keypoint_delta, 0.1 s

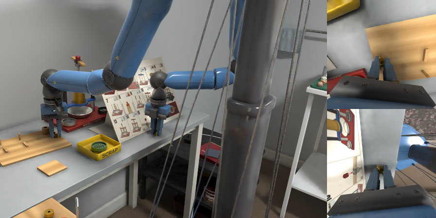R 5 579 1205, 0 100 0, 90 0 -43, 16. L -390 572 1123, 0 100 0, -93 0 -37, 16. Base. Camera 595, 2 37 93, 100 -6 0

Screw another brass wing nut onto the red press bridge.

R498488501514500493486501507 L500492501515501506486501494 B500500500
